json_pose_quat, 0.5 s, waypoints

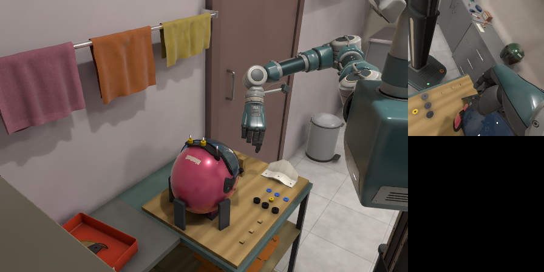R 306 -295 1073, 1 0 -100, -11 99 0, 14, tips 15 27 124, 15 68 125, 7 43 73, -10 40 66, -22 39 59. Base. Camera 329 646 1639, 14 -86 -50, -99 -16 0
{"arm": {"position": [0.306, -0.295, 1.073], "rotation": [0.005, -0.054, 0.999, 0.000], "gripper": 0.014, "thumb": [0.015, 0.027, 0.124], "index": [0.015, 0.068, 0.125], "middle": [0.007, 0.043, 0.073], "ring": [-0.010, 0.040, 0.066], "little": [-0.022, 0.039, 0.059]}, "base": [0.000, 0.000, 0.000]}

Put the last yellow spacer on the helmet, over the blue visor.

{"arm": {"position": [0.244, -0.358, 0.900], "rotation": [0.004, 0.050, 0.999, 0.001], "thumb": [0.015, 0.026, 0.124], "index": [0.015, 0.067, 0.125]}}
